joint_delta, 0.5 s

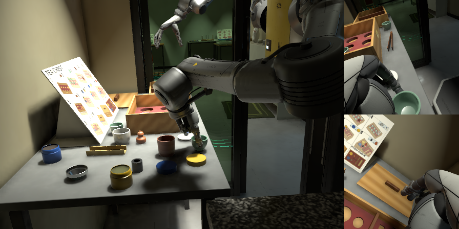R joints 12 133 -31 132 83 -21 48, 487 -491 284, 0 0 -100, 100 0 0, 104, tips 9 -10 133, 25 112 135, 7 113 135, -11 113 131. L joints 38 66 -53 126 100 -60 -22, 415 181 40, -34 -4 -94, -11 99 0, 29, tips 13 -18 134, 16 -79 135, 7 -47 76, -11 -43 67. Torso joints 706. Base. Camera 489 986 372, 0 -95 -30, -100 1 -5

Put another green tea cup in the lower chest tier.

R500500502499504499497500t500500500i500500500r500500500 L580502520555491511674485t501487498i501513498m500500494r500499494 T499
